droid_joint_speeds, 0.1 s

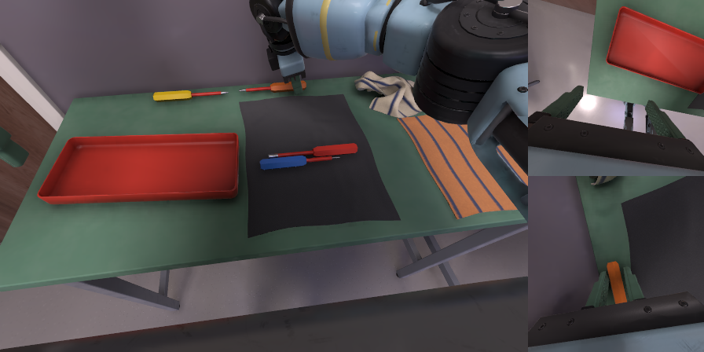R joints 129 4 -108 43 -95 84 -48, 718 -152 22, 21 -32 -92, -97 0 -22, 28. L joints 14 129 32 120 125 -79 43, 415 311 174, 0 0 -100, 0 -100 0, 110. Torso joints 311. Base. Head -7 56. Camera 214 -9 379, 55 -7 -83, -12 -99 0

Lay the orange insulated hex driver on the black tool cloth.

[-0.04, -0.06, 0.01, -0.15, 0.01, -0.01, -0.07, 0.79, 0.00, 0.00, 0.00, 0.00, 0.00, 0.00, 0.00, 0.00, 0.000, 0.000, 0.000, 0.00, 0.00, 0.00]
